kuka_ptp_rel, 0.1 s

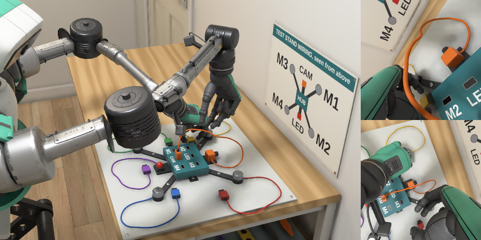R joints 115 7 -89 48 96 -101 11, 582 -44 167, -51 -33 -79, 70 39 -61, 26, tips 15 26 124, 24 68 126, 6 67 125, -10 41 66, -21 39 59. L joints 108 28 -106 97 -128 83 -109, 593 106 19, -1 35 -94, -100 -4 0, 16, tips 14 -25 124, 15 -69 125, 6 -43 74, -10 -40 66, -22 -39 60. Torso joints 177. Base. Camera 211 -981 779, 26 82 -52, 95 -31 0

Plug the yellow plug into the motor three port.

R: PTP_REL {A1 -0.01, A2 -0.06, A3 -0.01, A4 -0.11, A5 -0.01, A6 0.00, A7 -0.05}
R: GRIP(26.8)
L: PTP_REL {A1 -0.20, A2 -0.01, A3 -0.14, A4 -0.02, A5 -0.20, A6 -0.15, A7 0.16}
L: GRIP(16.7)
